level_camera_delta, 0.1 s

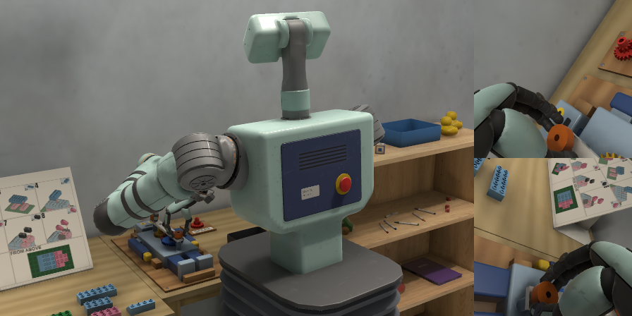R -175 654 1595, 1 100 1, -100 1 3, 19, tips 14 24 104, 20 55 105, 6 56 105. L -260 655 1738, -1 100 -1, 29 -1 -96, 32, tips 12 -17 104, 20 -61 105, 5 -61 105. Base. Camera 754, 0 27 96, 100 2 0

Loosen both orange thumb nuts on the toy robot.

R500500501499445500485t501519494i499490497m499490496 L499499500500554499499t500500500i500501500m500500500 B500500500
